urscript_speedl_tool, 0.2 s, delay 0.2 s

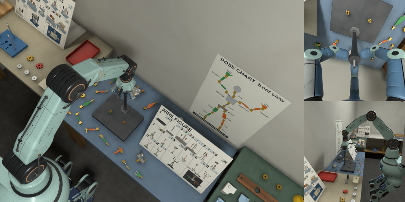R -13 1305 686, 0 100 0, -63 0 78, 28, tips 0 -22 132, 19 11 133, -19 12 133. Base. Camera 2192, 8 89 44, 100 -9 0

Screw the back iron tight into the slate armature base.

speedl(in_tool([-0.001, 0.000, 0.001, 0.01, 0.00, -1.88]), a=5)
rq_move(203)
set_thumb([0.000, -0.002, 0.005])
set_index([0.000, 0.000, 0.000])
set_middle([0.000, 0.000, 0.000])
set_base([0.000, 0.000, 0.00])
